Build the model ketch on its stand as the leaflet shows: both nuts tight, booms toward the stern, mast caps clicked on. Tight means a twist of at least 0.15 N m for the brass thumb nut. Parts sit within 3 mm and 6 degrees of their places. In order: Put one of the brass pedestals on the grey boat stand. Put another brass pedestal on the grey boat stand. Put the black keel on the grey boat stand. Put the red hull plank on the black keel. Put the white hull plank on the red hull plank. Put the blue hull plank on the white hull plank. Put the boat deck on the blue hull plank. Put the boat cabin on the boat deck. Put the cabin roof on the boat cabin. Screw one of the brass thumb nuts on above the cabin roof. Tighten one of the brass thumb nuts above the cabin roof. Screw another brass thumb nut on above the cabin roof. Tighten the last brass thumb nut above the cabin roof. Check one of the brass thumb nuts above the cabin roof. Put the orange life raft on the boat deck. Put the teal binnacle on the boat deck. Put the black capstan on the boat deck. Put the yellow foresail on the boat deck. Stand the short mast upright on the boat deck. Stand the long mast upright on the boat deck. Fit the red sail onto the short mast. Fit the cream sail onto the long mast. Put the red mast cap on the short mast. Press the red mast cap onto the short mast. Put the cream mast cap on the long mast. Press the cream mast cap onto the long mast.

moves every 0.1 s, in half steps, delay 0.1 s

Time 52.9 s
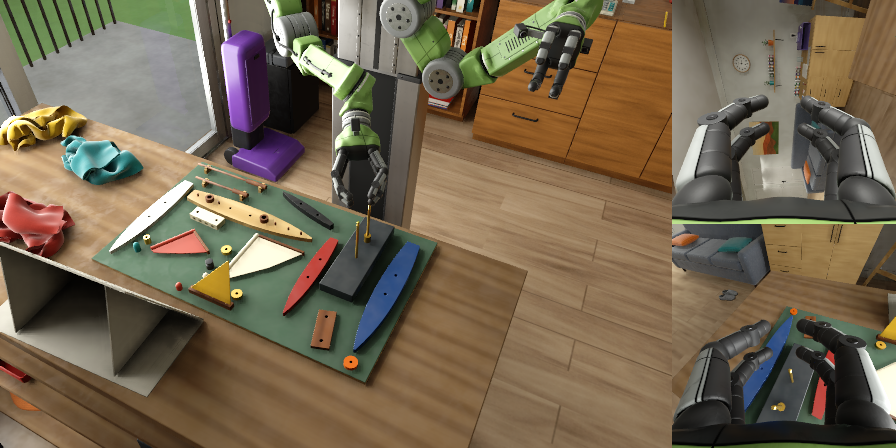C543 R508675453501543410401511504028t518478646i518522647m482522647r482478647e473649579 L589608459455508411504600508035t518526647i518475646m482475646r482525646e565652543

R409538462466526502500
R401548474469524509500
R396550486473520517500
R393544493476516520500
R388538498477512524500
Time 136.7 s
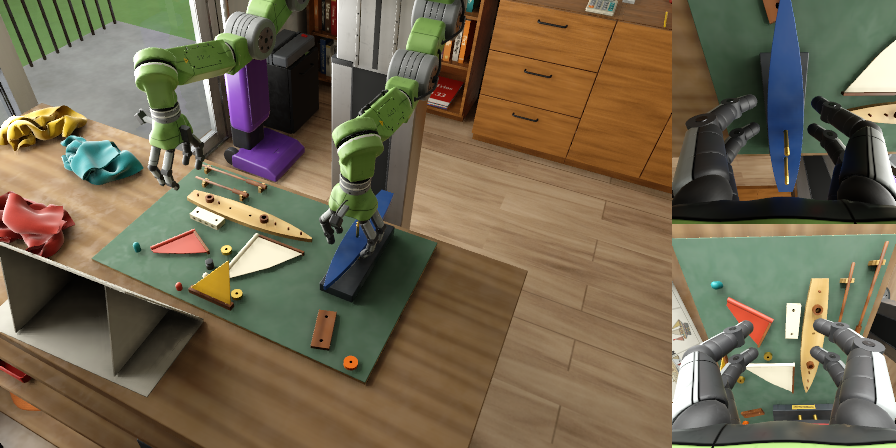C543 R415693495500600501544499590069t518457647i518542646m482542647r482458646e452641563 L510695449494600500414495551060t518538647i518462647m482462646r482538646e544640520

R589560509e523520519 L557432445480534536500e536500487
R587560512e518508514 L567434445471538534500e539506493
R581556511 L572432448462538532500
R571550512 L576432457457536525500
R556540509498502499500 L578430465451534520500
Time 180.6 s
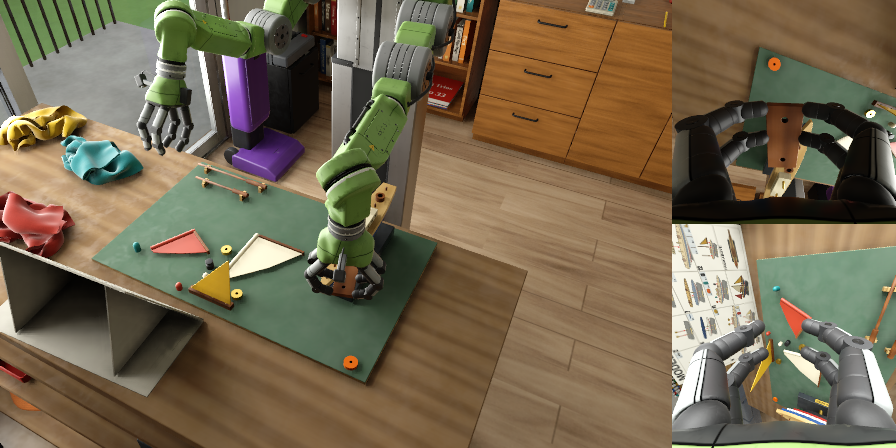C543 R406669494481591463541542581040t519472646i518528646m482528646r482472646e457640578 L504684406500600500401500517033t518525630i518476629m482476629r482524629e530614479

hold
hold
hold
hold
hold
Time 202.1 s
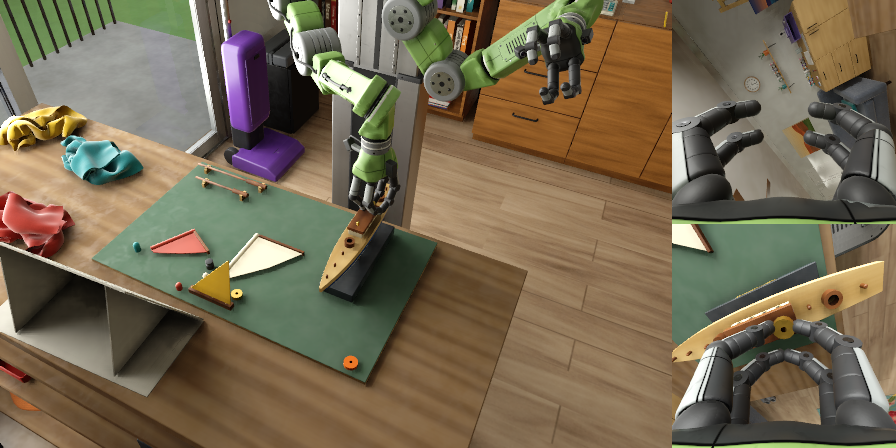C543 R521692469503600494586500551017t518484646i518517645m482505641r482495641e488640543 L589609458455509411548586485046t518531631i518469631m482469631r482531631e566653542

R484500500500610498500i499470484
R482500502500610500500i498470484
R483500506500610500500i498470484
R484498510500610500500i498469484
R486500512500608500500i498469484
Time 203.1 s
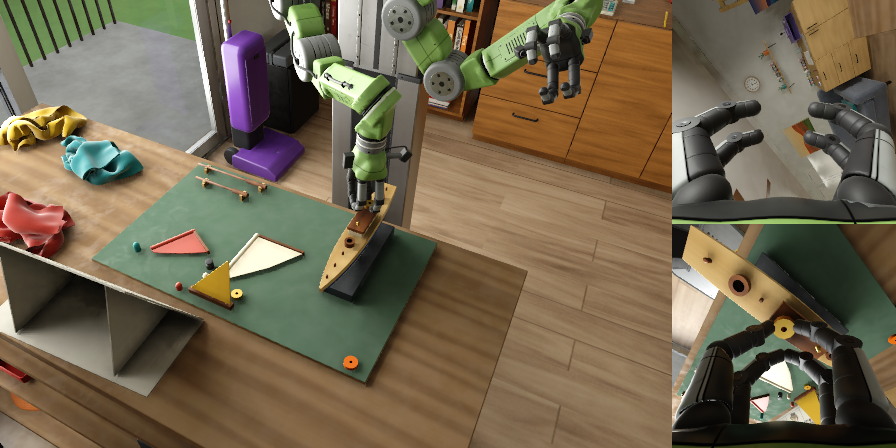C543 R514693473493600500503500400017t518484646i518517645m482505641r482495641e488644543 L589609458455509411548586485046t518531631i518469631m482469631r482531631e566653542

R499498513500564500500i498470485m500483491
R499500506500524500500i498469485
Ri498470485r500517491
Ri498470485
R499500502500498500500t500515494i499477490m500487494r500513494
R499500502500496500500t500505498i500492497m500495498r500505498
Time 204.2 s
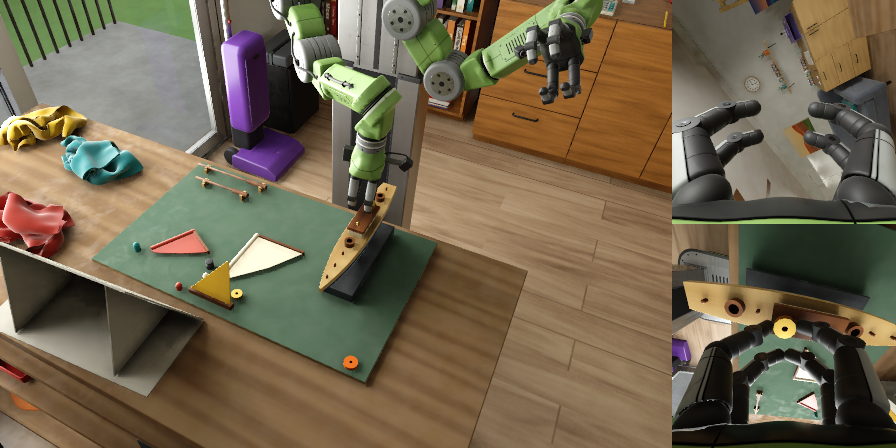C543 R514693474493600501484500401023t518481646i518520646m482508642r482493642e488644543 L589609458455509411548586485046t518531631i518469631m482469631r482531631e566653542

R501488487500392500500
R503494489500388500500m500505501r500495501
R508498490500388500500m500508502r500491502e499488502 Le502502500
R510498491500390500500t500499500m500509503r500490503
R513498493500390500500t500499501i500500501m500508503r500492503
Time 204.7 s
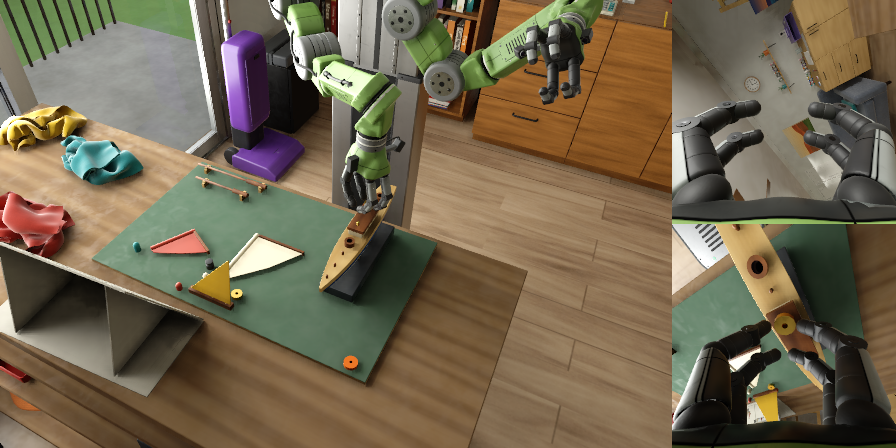C543 R516691470496600495576500435027t518479646i518522646m482515644r482485644e488641543 L589608458455509411548586485046t518531631i518469631m482469631r482531631e566653542

R514498497500388498500r500495502
R515496501500388498500m500503501r500497501
R514498505500388500500
R514498507498388500500
R513498509498390500500
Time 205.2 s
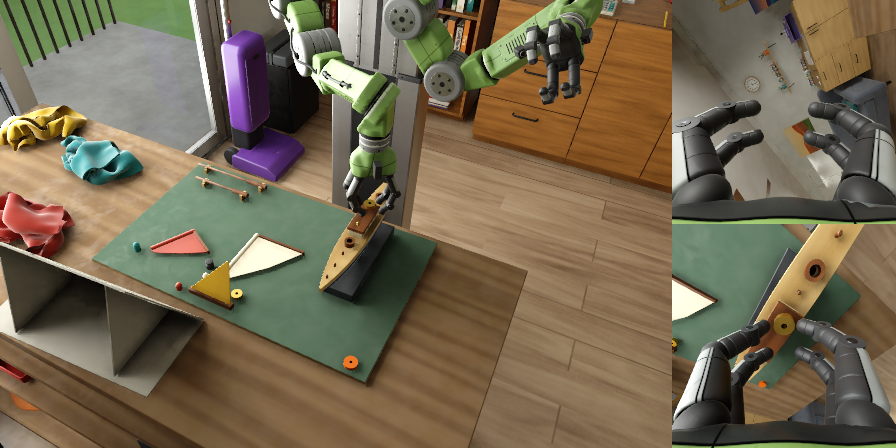C543 R520691469502600494594500534028t518478647i518522647m482521646r482478646e488639543 L589609458455509411548586485046t518531631i518469631m482469631r482531631e566653542

R512498514500390500500
R510498516500388500500
R506498517500388500500
R502498518500388500500m500501501
R498498519500388500500
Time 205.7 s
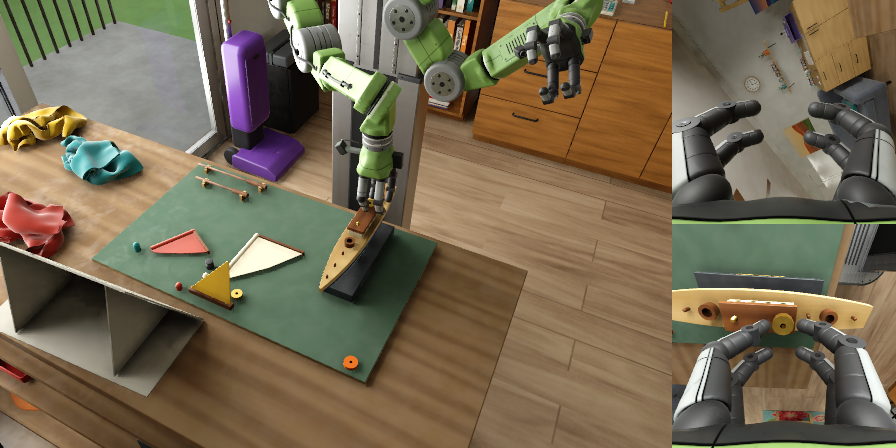C543 R523691472506600499517500599028t518478647i518522647m482522646r482478646e488637543 L589609458455509411548586485046t518531631i518469631m482469631r482531631e566653542

R496500517500388500500m500501500
R494498516500388500500
R492498516500390500500
R487498513500390500500
R484498510500388500500
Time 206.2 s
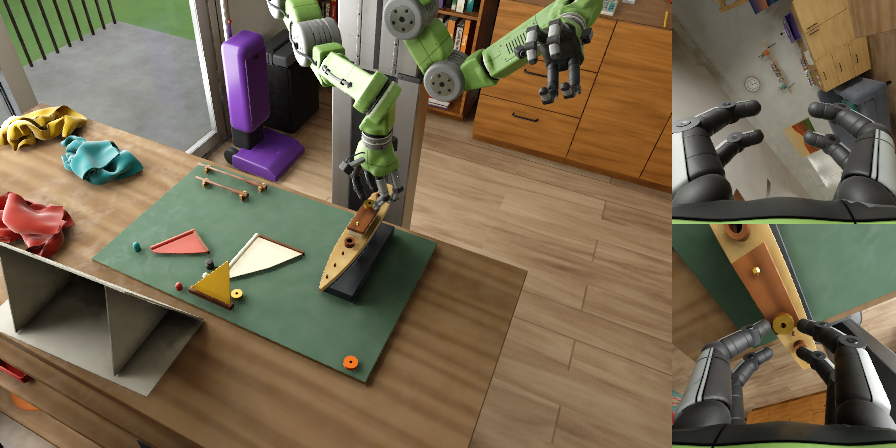C543 R521691476504600505423500564028t518478647i518522647m482523647r482478646e488633544 L589609458455509411548586485046t518531631i518469631m482469631r482531631e566653542

R483498508500388500500
R485498506500388500500
R484498502500388500500
R483500498500388502500
R484506494500388502500
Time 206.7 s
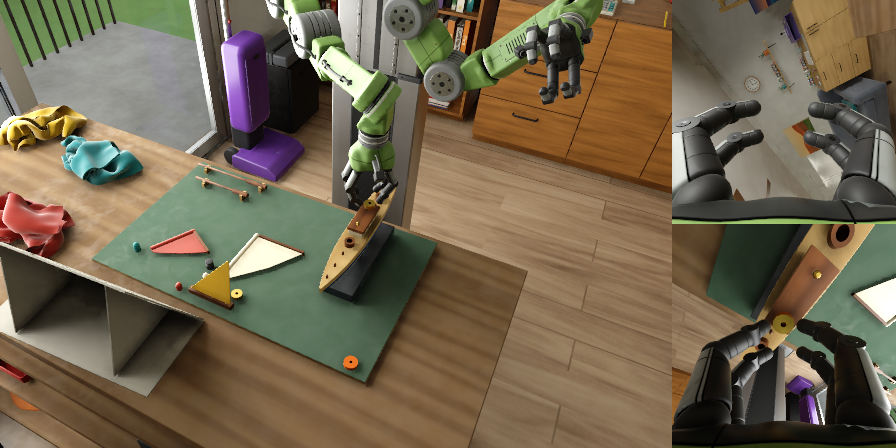C543 R517691477498600506407500464028t518478647i518522647m482523647r482478646e488628544 L589609458455509411548586485046t518531631i518469631m482469631r482531631e566653542

R488510495500396500500
R493506498500436498500
R498500500500478500500
R499498502
hold
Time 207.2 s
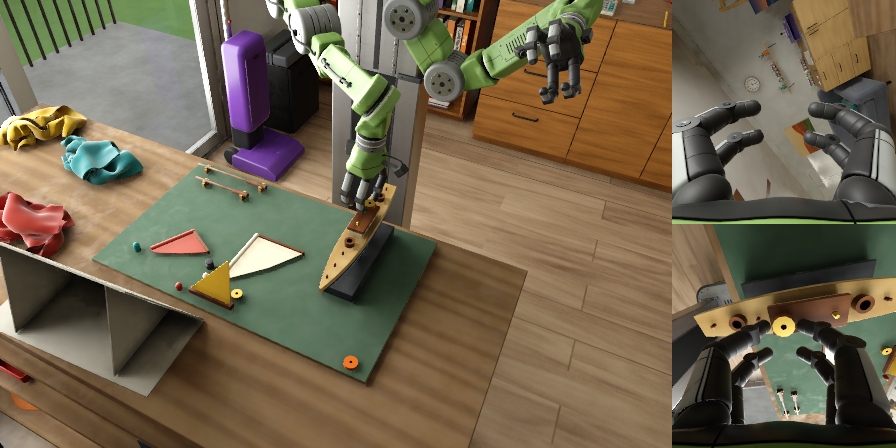C543 R515692475494600504444500417028t518478647i518522647m482523647r482478646e488627544 L589609458455509411548586485046t518531631i518469631m482469631r482531631e566653542

hold
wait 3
R500498502498502499500t500505500i500495500m500495500r500504501
R500498502498504499500
R499498502500508500500t500501500i500498500m500499500r500501500
R501498504500516500500t500505498i500493498m500494498r500506498
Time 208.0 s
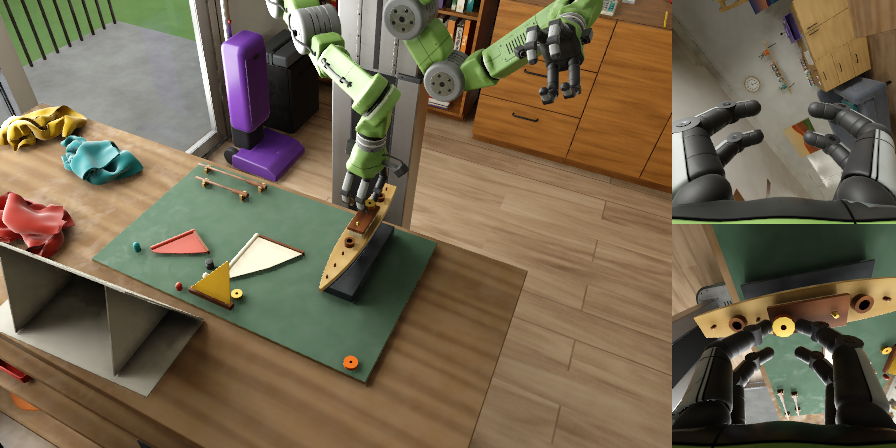C543 R515692475495600503442499418022t518481647i518519647m482519647r482481647e488627544 L589609458455509411548586485046t518531631i518469631m482469631r482531631e566653542

R506500507500552500500t500509496i500488495m500489496r500511495
R509500510500590500500i500488495
R513498509500608500500t500509497i500487496m500492498r500507498
R514498507498612500500i500488496m500497499
R515498503498612500500i500489497r500501501
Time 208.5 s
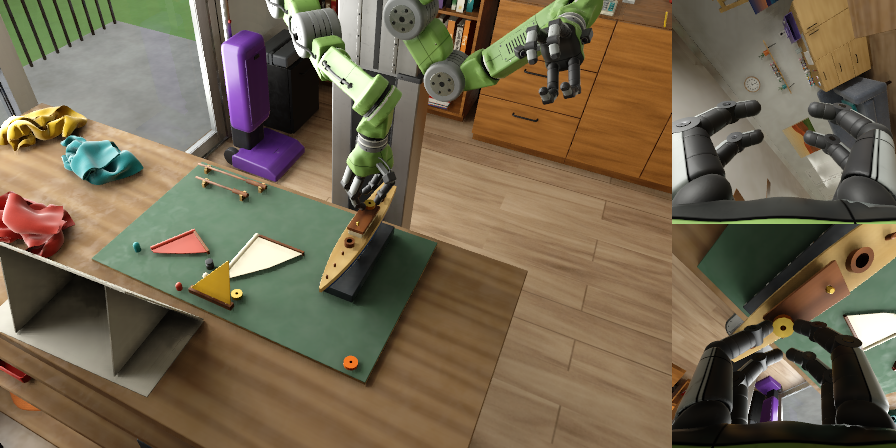C543 R517692477498600506403499474019t518482646i518517646m482508643r482492643e488630544 L589609458455509411548586485046t518531631i518469631m482469631r482531631e566653542

R515498501500612498500t500507498i500491497m500502501r500498501
R514498497500610498500t500505499i500493498m500504502r500496502
R513498495500612500500t501504499i500494498m500506502r500494502
R510498491500614500500t501503499i500496499m500506502r500494502
R508498490498612500500i500497499m500505501
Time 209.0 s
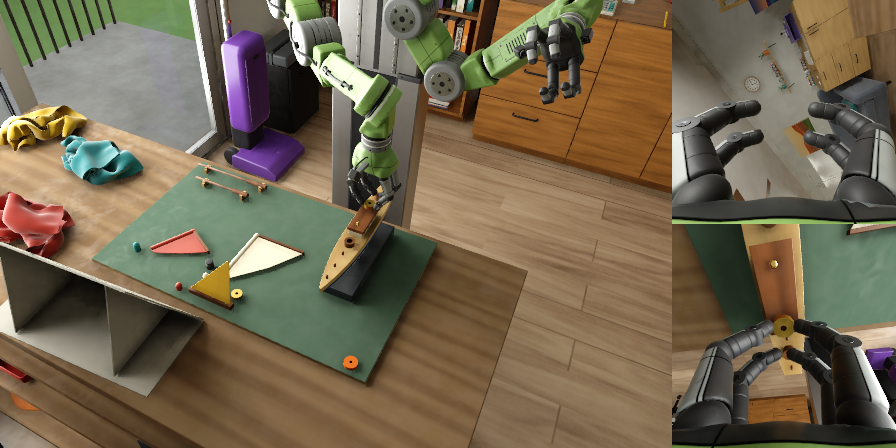C543 R522692476504600505430499572020t518482647i518518647m482512644r482488645e488635543 L589609458455509411548586485046t518531631i518469631m482469631r482531631e566653542

R503498489498612500500t500502499m500504501r500497501
R501498487500612500500i500497499r500498500
R499500486500612500500t500503499i500495499m500499500r500500499
R497500486500612500500t500505499i500492498m500496499r500503499
R493498489498612500500t500507498i500489496m500494498r500506498
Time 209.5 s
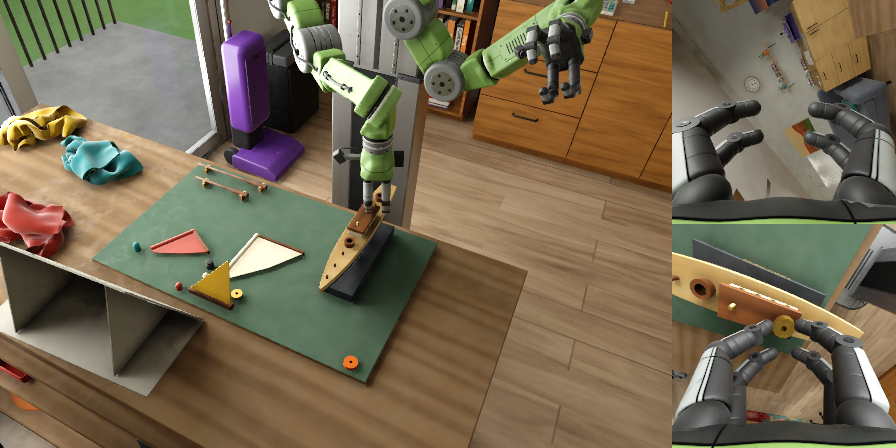C543 R523692471506600499528499596020t518482646i518519647m482516645r482485645e489638542 L589609458455509411548586485046t518531631i518469631m482469631r482531631e566653542

R489498490498612500500t500506498
R488498493500610498500t500504499i500492498m500499500r500501500
R484498494500612498500t500503499i500495498m500503501r500497501
R483498498500612500500t500502499i500496498m500504501r500496501
R484498500500612500500t500501499i500497499m500504501r500496501
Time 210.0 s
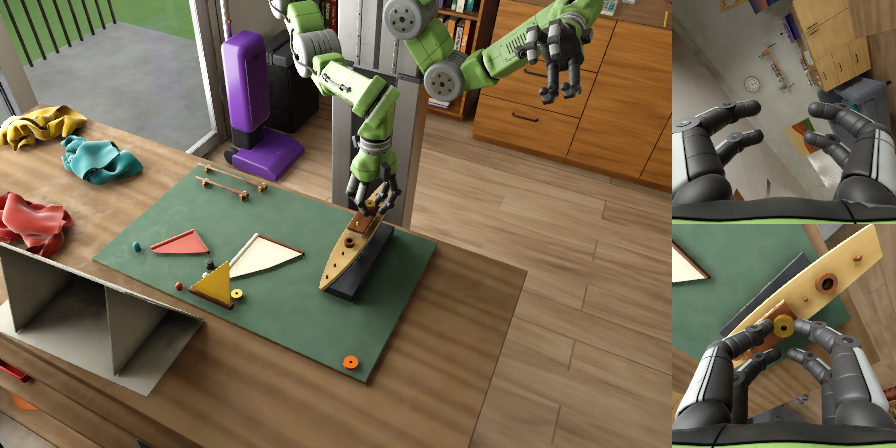C543 R519692469502600494597499523020t518483647i518518647m482513645r482487645e488641543 L589609458455509411548586485046t518531631i518469631m482469631r482531631e566653542

R484498504500612500500t500501500m500504501r500496501
R483498508500612500500t500503499i500494498m500500501r500500501
R484500512500612500500t500506498i500491497m500495499r500505499
R487500513500612500500
R490498517500612500500i500492498
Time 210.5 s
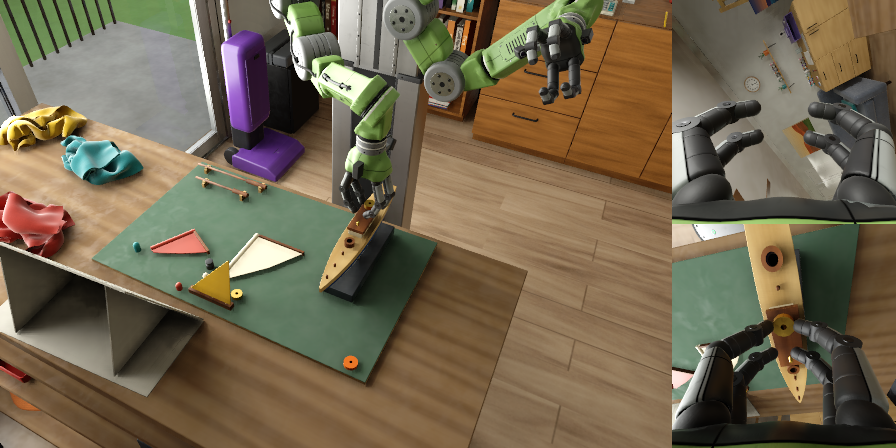C543 R515692470496600496568499427019t518482646i518518646m482513645r482487645e488643543 L589609458455509411548586485046t518531631i518469631m482469631r482531631e566653542

R494498518500612500500t500505499i500494499m500501500r500499500
R498498519500612500500t500503499i500495499m500503501r500497501
R500498516500604500500i500496499m500504501r500496501
R501500512500564500500t500503499i500497499m500504501r500496501
R499500506500522500500t500503499
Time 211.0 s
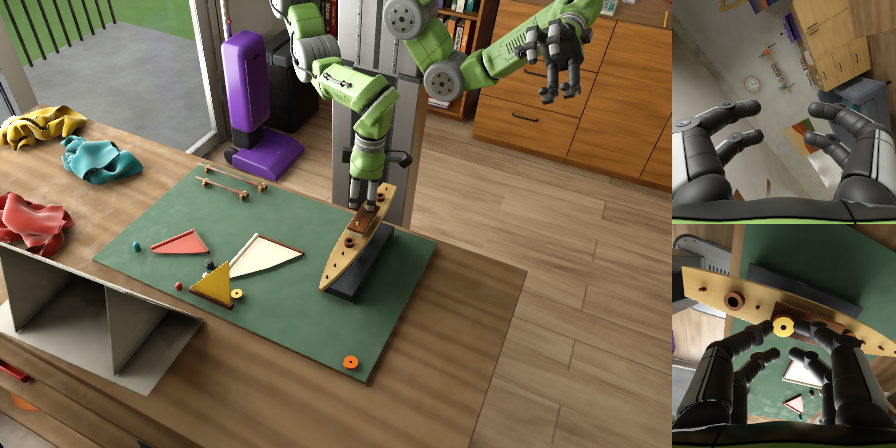C543 R514692474494600501476499403020t518482647i518518647m482514645r482486645e488644543 L589609458455509411548586485046t518531631i518469631m482469631r482531631e566653542

hold
Ri500496499m500499500r500501500
hold
R499498502500498500500t500501500i500499500m500499500r500501500
R499498502500496500500t500499500i500501500m500501500r500499500
R499500502500496500500t500498500i500502500m500503500r500497500
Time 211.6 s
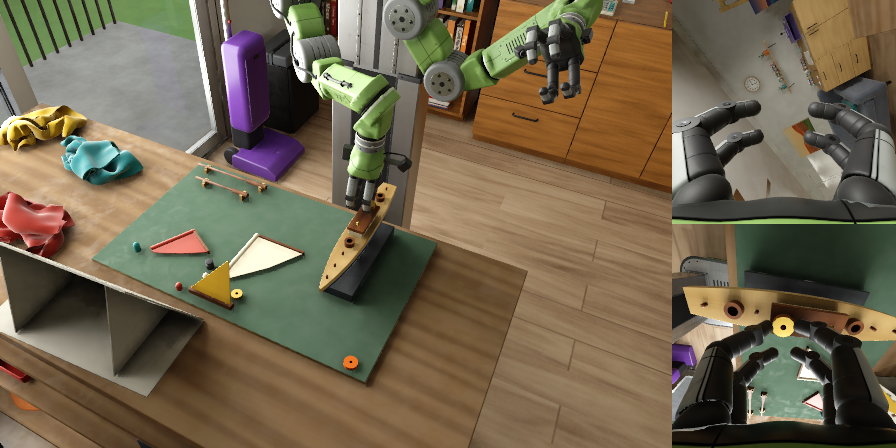C543 R514692474494600501473500404021t518481647i518518647m482515646r482485646e488644543 L589609458455509411548586485046t518531631i518469631m482469631r482531631e566653542

R498498500500488500500t500498500i500502500m500504500r500496500
R499492494500450500500t500497500i500503500m500504500r500496500
R500486490500410500500i500503500m500504501r500496501
R502490489500392500500
R503496489498388500500m500503501r500497501
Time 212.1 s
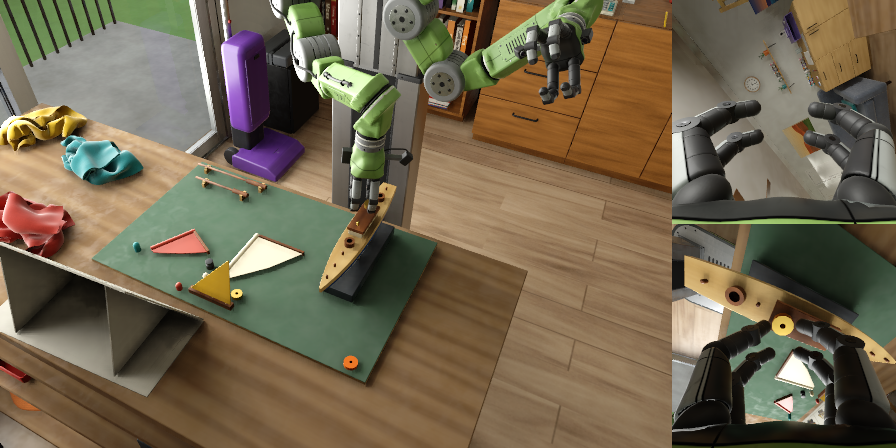C543 R514691472494600499520500402028t518478647i518522647m482520646r482480646e488643543 L589609458455509411548586485046t518531631i518469631m482469631r482531631e566653542

R507498488498388500500
R510498491500388500500
R513498495500388500500
R514500497500388500500
R515498501500390500500
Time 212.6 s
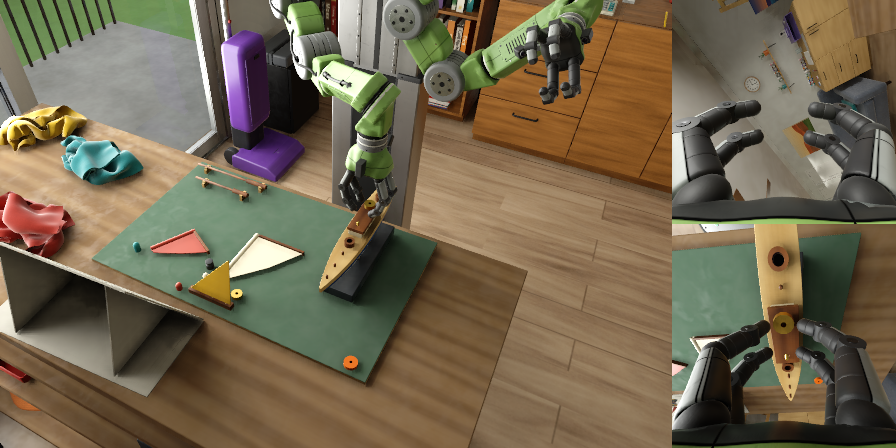C543 R517691469499600494595500470029t518477647i518523647m482522647r482478647e488641542 L589609458455509411548586485046t518531631i518469631m482469631r482531631e566653542

R513498503500390500500
R514498507500388500500
R514498509500388500500
R511496512500388500500
R510498516500388500500
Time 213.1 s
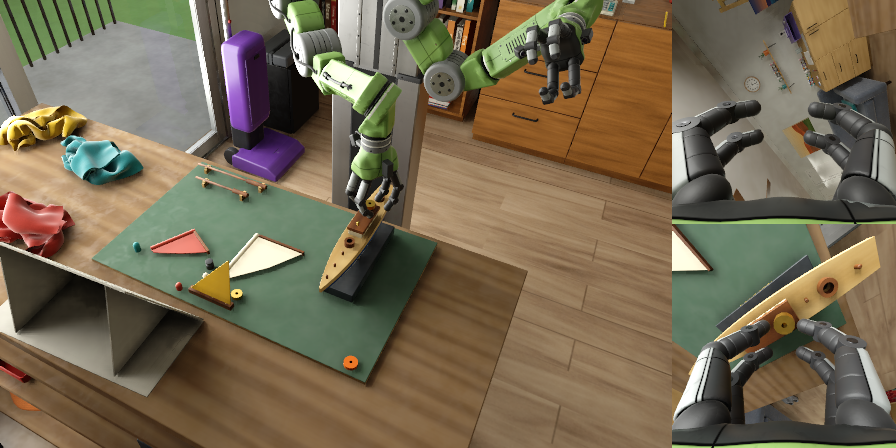C543 R522691470505600497566499575029t518477647i518523647m482522647r482478647e489639542 L589609458455509411548586485046t518531631i518469631m482469631r482531631e566653542

R507500519500388500500
R502498518500388498500
R500498518500388498500
R496498519500388500500
R494498516500388500500
